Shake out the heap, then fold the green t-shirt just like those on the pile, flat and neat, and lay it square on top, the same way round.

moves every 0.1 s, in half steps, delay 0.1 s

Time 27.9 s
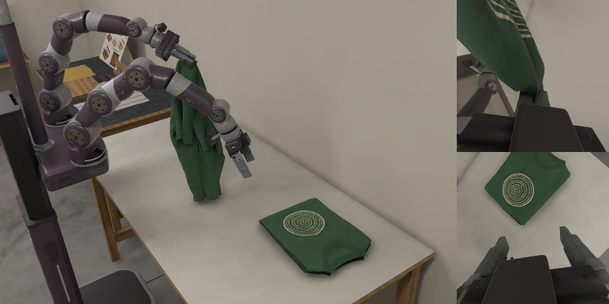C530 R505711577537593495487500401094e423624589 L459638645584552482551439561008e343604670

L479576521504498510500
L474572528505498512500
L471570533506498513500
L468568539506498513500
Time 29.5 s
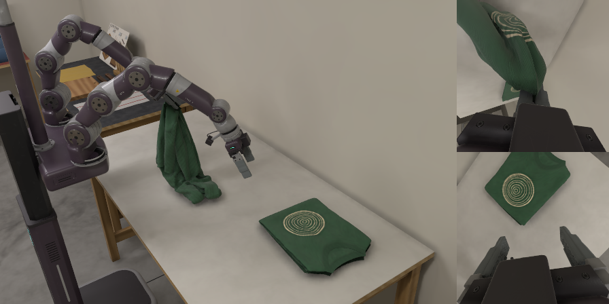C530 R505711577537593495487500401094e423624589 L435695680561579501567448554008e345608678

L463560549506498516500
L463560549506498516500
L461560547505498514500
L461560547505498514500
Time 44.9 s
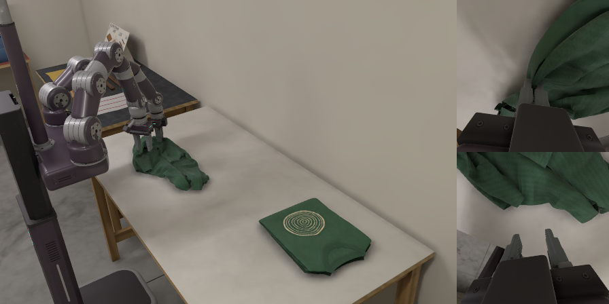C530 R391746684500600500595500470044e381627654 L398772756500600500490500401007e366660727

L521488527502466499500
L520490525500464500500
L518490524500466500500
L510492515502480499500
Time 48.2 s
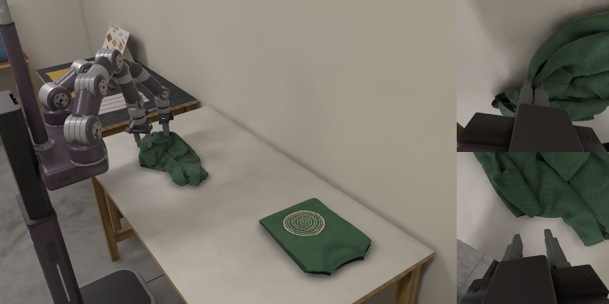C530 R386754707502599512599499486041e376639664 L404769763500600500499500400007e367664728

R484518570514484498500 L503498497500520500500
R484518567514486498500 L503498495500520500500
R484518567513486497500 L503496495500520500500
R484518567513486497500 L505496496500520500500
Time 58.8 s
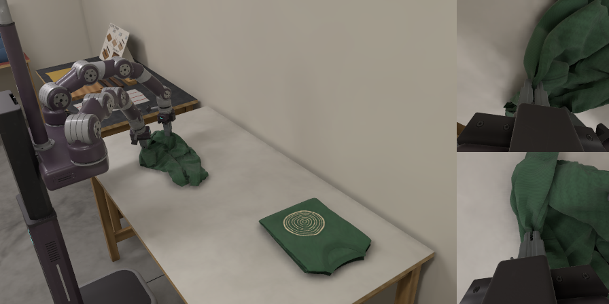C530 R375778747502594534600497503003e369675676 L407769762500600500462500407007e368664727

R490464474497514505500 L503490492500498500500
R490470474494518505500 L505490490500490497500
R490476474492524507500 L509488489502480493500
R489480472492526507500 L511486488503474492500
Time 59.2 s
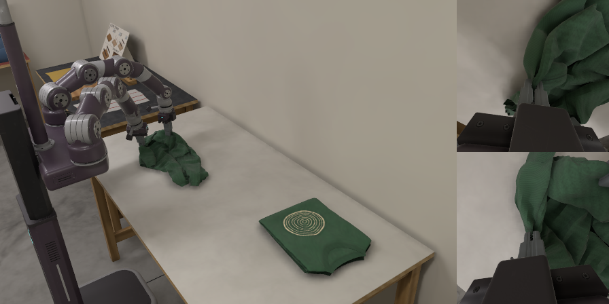C530 R374771742502595530600501491003e368666675 L408767761501600500467501405007e368662726

R489482472491526505500 L511486488502474493500
R491482471491526505500 L509486489502474493500
R491482471492526507500 L509486489502474493500
R489482472492526507500 L511486488503474492500
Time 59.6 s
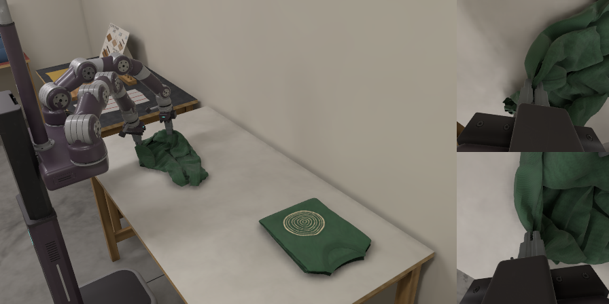C530 R371767735503597523595505468003e367660674 L410764759507600503490504401007e368658725

R489482472492526507500 L511486488503474492500
R489482472492526507500 L509484489502472493500
R489480472494526505500 L508486488502472493500
R491482471492526507500 L509486489503474492500
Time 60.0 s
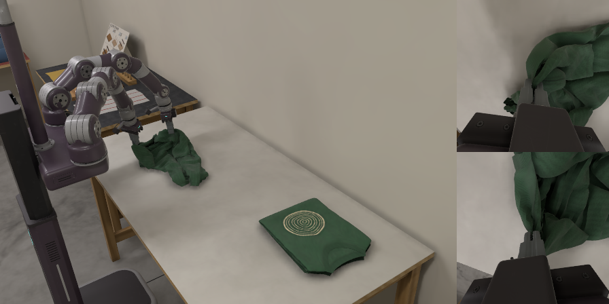C530 R369764731502598518587507452003e365655673 L412762757511599506508505400007e368654722

R490484474492524507500 L509486489502476493500
R494488484495514504500 L506490492502484496500
R498494491
hold
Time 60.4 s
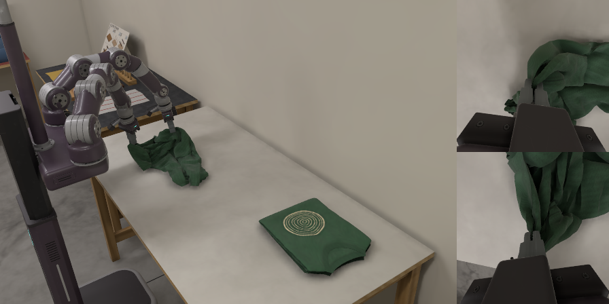C530 R368761727501599514580508440003e365652672 L414760755514599509522506403007e368652721

hold
hold
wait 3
R499498498500502500500
hold
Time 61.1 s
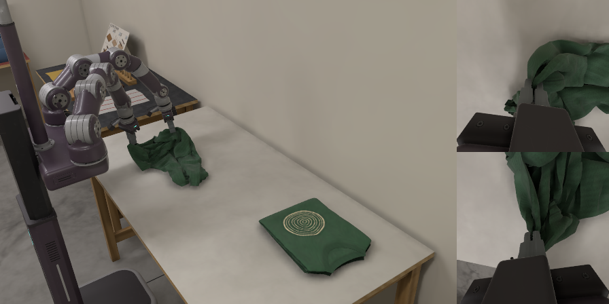C530 R368761727501599514580507440003e365652672 L414760755514599509522506403007e368652721

hold
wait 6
R508482479500504500500 L511480482499496496500
R517464459500508500500 L525464465498492491500
R520456450498510501500 L528456457499490490500
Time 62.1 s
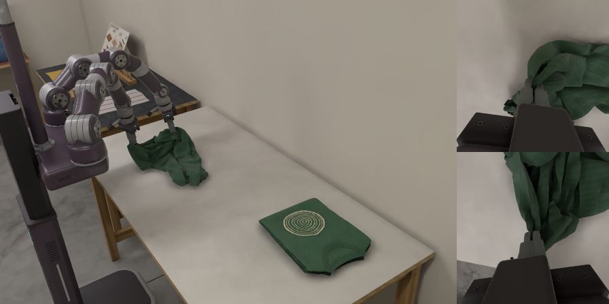C530 R369759724502599514578507438003e366647670 L416758753516598509524505403007e368649719

R520456450497510500500 L528456457499488490500
R520458453497510500500 L527458458498490491500
R520458453498512501500 L528460459498490491500
R520458453498512501500 L528460459498490491500
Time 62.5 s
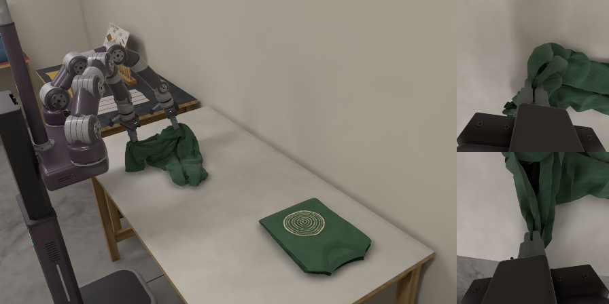C530 R373750714502599513573507432003e368636663 L422749744523597510532502405007e369642712

R520458453497510500500 L530458458498490491500
R522458452496510501500 L530456458498490491500
R520458453497510500500 L527458458498490491500
R520458453497510500500 L528458459499490490500
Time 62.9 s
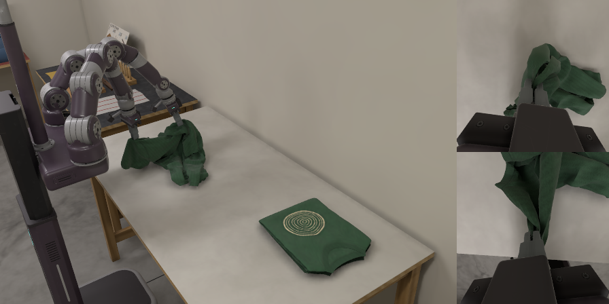C530 R378741704502599511568507427003e371626656 L428740735528595510539498408007e368636706

R519458452498512501500 L528458459499490490500
R519458452498512501500 L530458458498492491500
R520458453497510500500 L528458459498492491500
R519458454497510500500e508462467 L528458459498490491500e498490486
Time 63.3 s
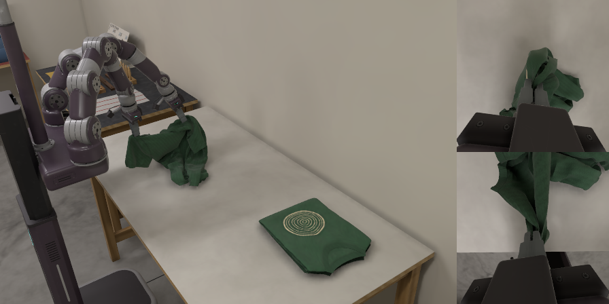C530 R382732695503599511562507421003e373617647 L435731727534594511545495411007e368630700

R520458453497510500500 L528458459498490491500
R520458453498510501500 L528456459499490490500
R518462457497510503500 L525460462499490490500
R510476472497506500500 L516474476
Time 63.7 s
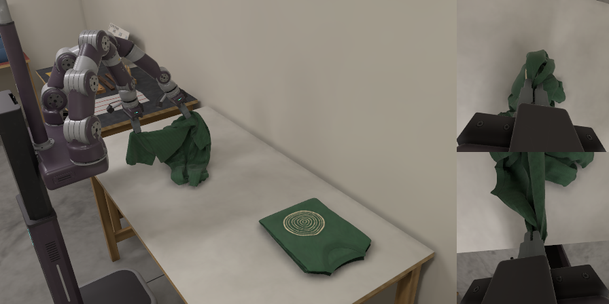C530 R387723685503600509556506417003e374610638 L441723718539591513551490414007e367627694

R502490490 L505490490
L500498500499500498500
L498500501
hold
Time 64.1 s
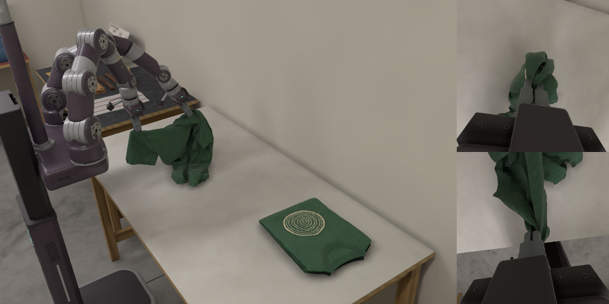C530 R388721683503600508554505416003e374609637 L443721716540591513552489415007e366626693

hold
hold
hold
R496498498 L499496498
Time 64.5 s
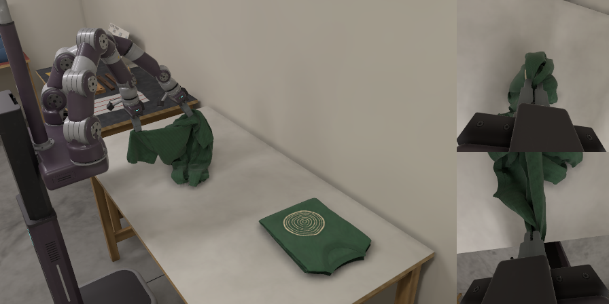C530 R388721683503600508554505416003e374609637 L442721716540591513552489415007e366626693

hold
Re499500498 Le504494502
L497498497
hold
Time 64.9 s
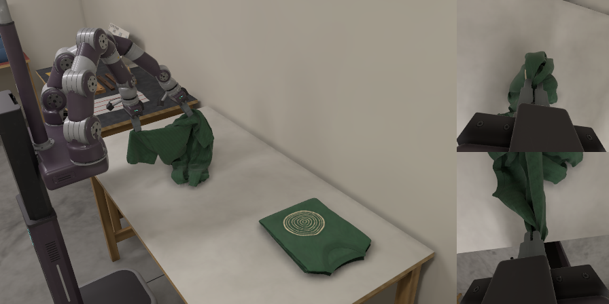C530 R388721683503600508554505416003e374609637 L442720716540591513552489415007e367625693

hold
hold
hold
hold
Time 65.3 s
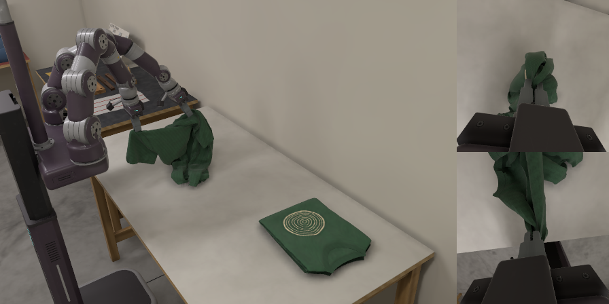C530 R388721683503600508554505416003e374609637 L442721716540591513552489415007e367625693

hold
hold
hold
hold
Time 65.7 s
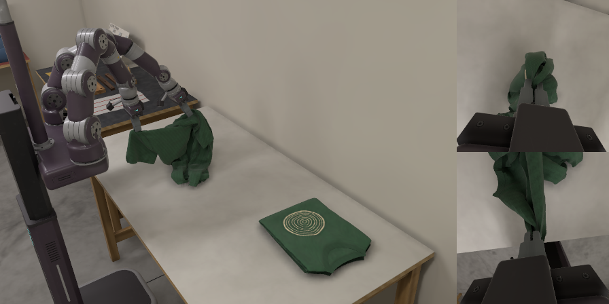C530 R388721683503600508554505416003e374609637 L442721716540591513552489415007e367625693

hold
hold
hold
hold
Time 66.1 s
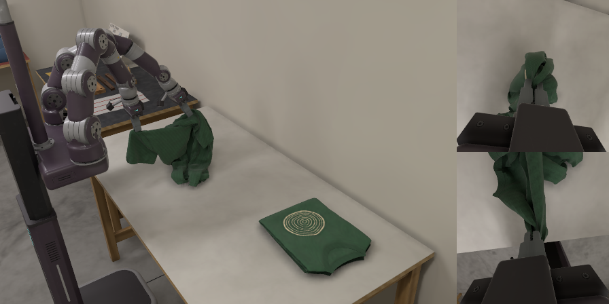C530 R388721683503600508554505416003e374609637 L442721716540591513552489415007e367625693

hold
hold
hold
hold
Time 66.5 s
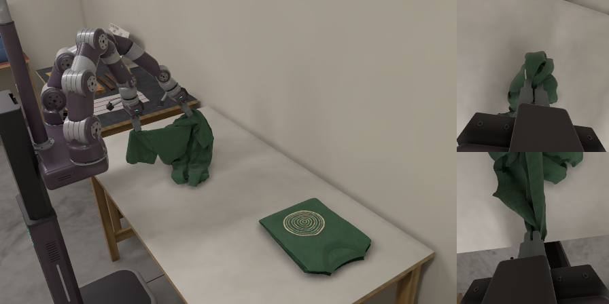C530 R388721683503600508554505416003e374609637 L442721716540591513552489415007e367625693

hold
L497494503499492498500
L494492505496484498500
L494492505493482498500
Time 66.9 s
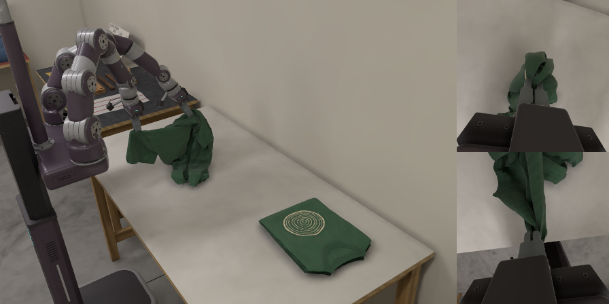C530 R388721683503600508554505416003e374609637 L442720717540591513555488417007e367625693

L494490505495480497500
L494490505495480497500
L495492504495482497500
L497494503
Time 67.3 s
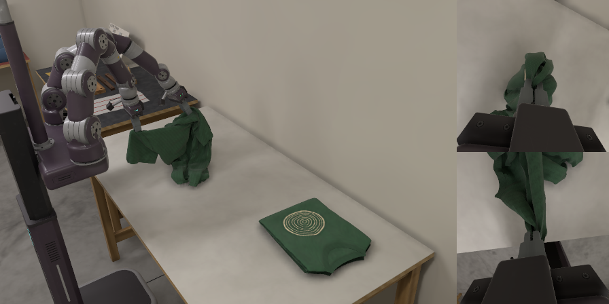C530 R388721683503600508554505416003e374609637 L441719718540591515566483427007e366624693

hold
hold
hold
L499498498500498500500
hold
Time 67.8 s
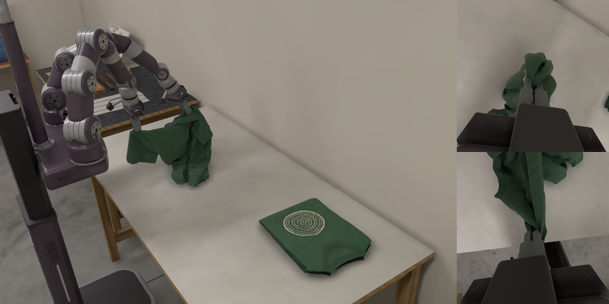C530 R388721683503600508554505416003e374609637 L441718719540590515568482429007e366624693

R503498492500498500500 L499498498500500500500
R510498481500494500500
R513498473500492497500
R515496468500490497500
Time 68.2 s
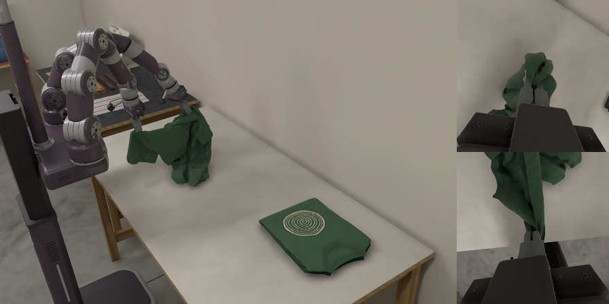C530 R390721680503600509557505418003e374608635 L441719719540591515568482429007e366624693

R515496468500490497500
R515496471499490496500
R515496471497490497500
R515496471499490498500
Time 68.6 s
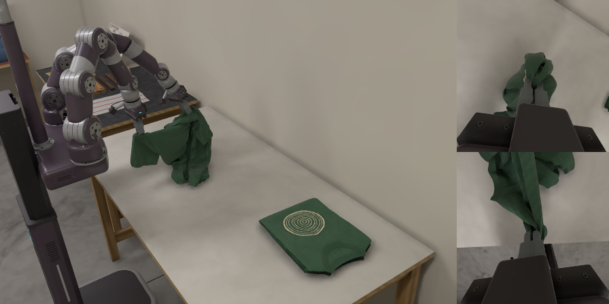C530 R393721673505600508564504423003e375606631 L441718718540591515568482429007e366624693

R515498471500490497500
R515498468499490496500
R515496468499490496500
R513496470500490497500
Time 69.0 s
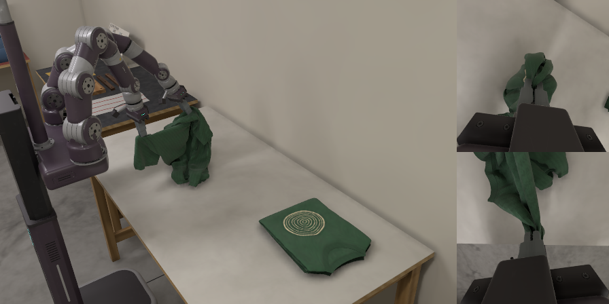C530 R397720667506599509570502428003e376605627 L441719718540591515568482429007e366624693

R515496471500490497500
R515496471497490497500
R515496471497490497500
R515498471500490497500
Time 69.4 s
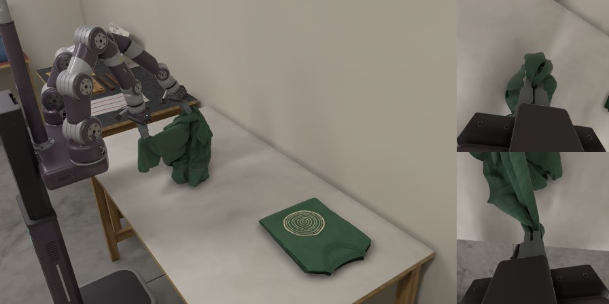C530 R400720661507599509575501434003e377604623 L441719718540591515568482429007e366624693

R515498471500490497500
R513496470499490496500
R513496470499490496500
R515496471499490498500
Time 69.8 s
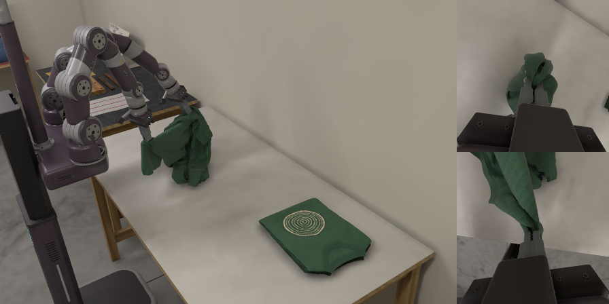C530 R404719654508599510581499441003e378603619 L441718718540591515568482429007e366624693

R516496470499490498500
R516496470499490496500
R511498477
R502498487499498498500
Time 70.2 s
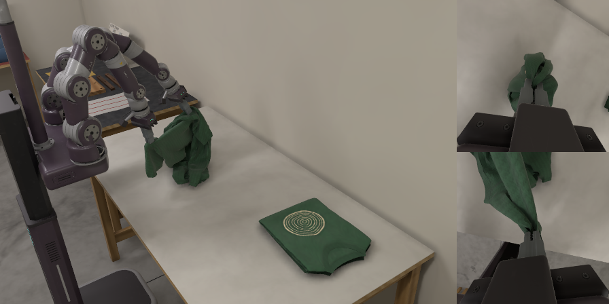C530 R407719649509599510584498445003e379602616 L441719718540591515568482429007e366624693

hold
hold
hold
hold
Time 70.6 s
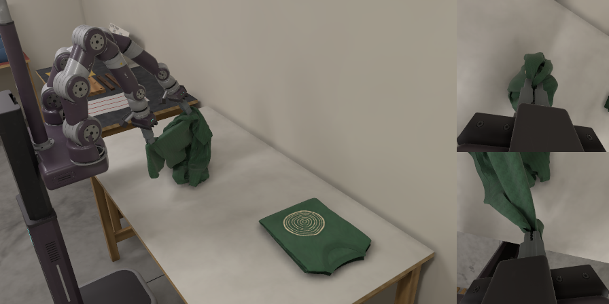C530 R407719649509599510584498446003e378602616 L441719718540591515568482429007e366624693

hold
hold
hold
hold
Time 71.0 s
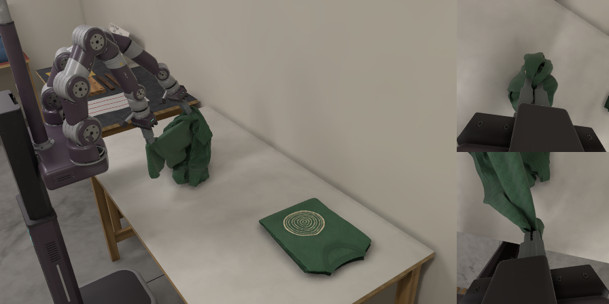C530 R407719649509599510584498446003e378602616 L441719718540591515568482429007e366624693

hold
hold
hold
hold
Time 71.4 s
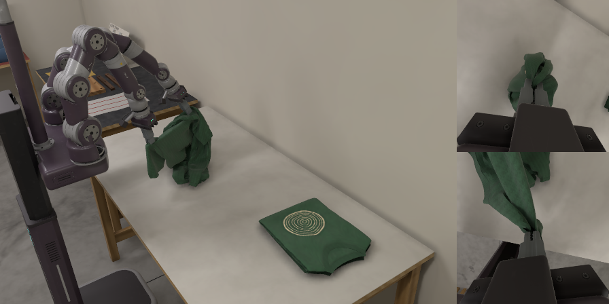C530 R407719649509599510584498446003e378602616 L441719718540591515568482429007e366624693

hold
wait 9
R499498496500498500500
R501498492
R504498489499498498500
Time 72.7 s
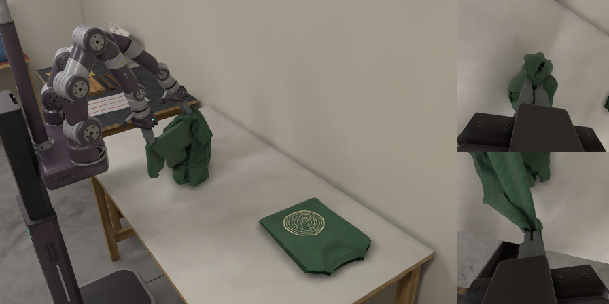C530 R408719648509599510584498446003e378602616 L441719718540591515568482429007e366624693

R504498489499496498500
R502498487499496498500
R504496486499496498500
R502496487
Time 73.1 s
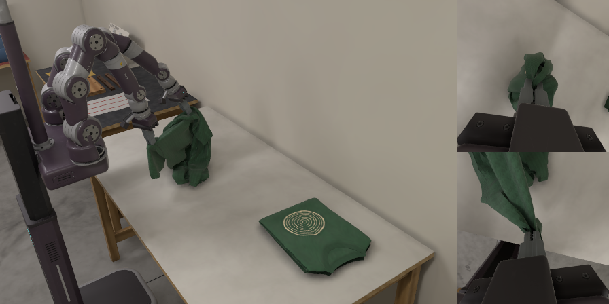C530 R409719646510599510586497449003e378602614 L441719718540591515568482429007e366624693

R502498487499498498500
R504498489499496498500
R504498489
R502498487499498498500
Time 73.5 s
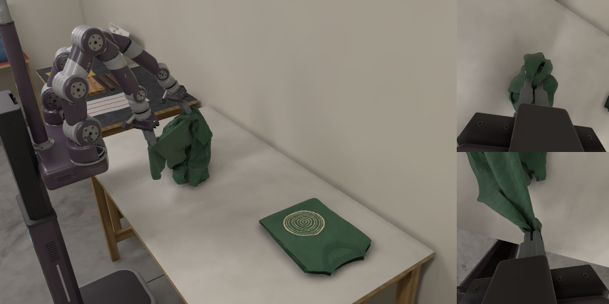C530 R410719644511599510587496451003e379601613 L441719718540591515568482429007e366624693

R502498487499498498500
R502498487499496498500
R502498487
R502496487500498500500
